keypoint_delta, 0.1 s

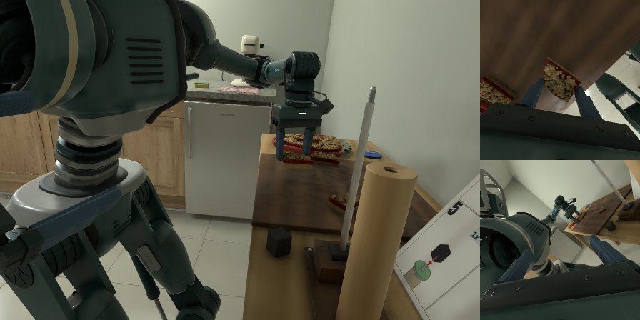R -153 93 257, 43 0 90, 72 60 -34, 110. L 142 240 722, 0 100 0, -95 0 -31, 61. Base. Camera 314, 2 34 94, 100 -5 0

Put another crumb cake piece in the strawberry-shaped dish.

R500500500 L518495543505501502496501500 B500500500
